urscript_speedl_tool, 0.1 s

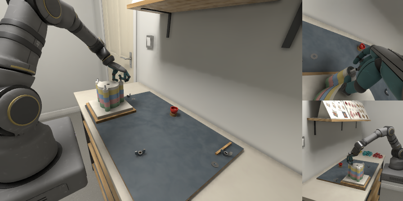R -152 250 714, 1 100 6, 100 -1 -9, 21, tips 13 16 91, 14 63 92, 6 36 61. Base. Camera 409, 2 45 90, 100 -5 0

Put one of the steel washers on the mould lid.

speedl(in_tool([0.004, 0.003, -0.045, 0.00, 0.00, 0.00]), a=5)
rq_move(189)
set_thumb([0.000, 0.000, 0.000])
set_index([0.000, 0.000, 0.000])
set_middle([0.000, 0.000, 0.000])
set_base([0.000, 0.000, 0.00])
